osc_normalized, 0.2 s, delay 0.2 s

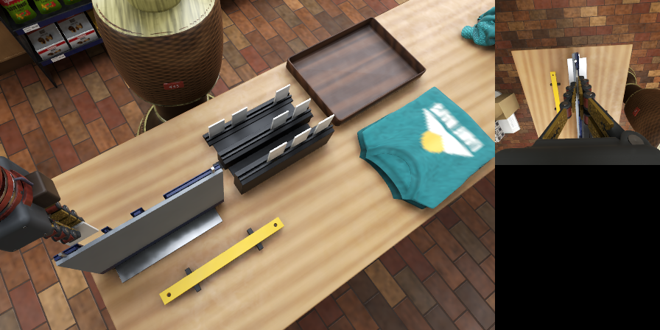R 681 -177 1113, 0 0 -100, -94 -35 0, 3. Camera 830 49 1627, -37 13 -92, 21 98 6

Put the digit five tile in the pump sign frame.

[0.002, 0.001, -0.064, 0.000, 0.000, 0.000, 1.00]
